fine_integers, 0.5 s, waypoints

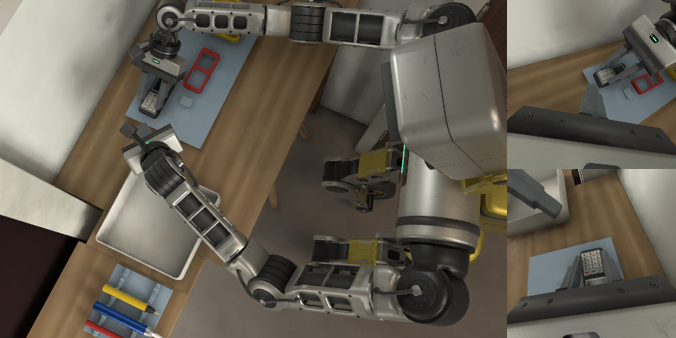R 629 -126 44, 21 68 -71, 95 -30 0, 35. L 615 -38 93, 46 -59 -67, -78 -62 0, 0. Base. Camera 319 264 1168, 4 -23 -97, -99 -16 -1
62891,-12626,4383,-20551,-15018,-8524,3518,61529,-3824,9334,23237,-11211,10362,0,0,0,0

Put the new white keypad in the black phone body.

62893,-12627,3910,-20631,-14939,-8557,0,61529,-3826,9335,23238,-11212,10362,6,1,0,0
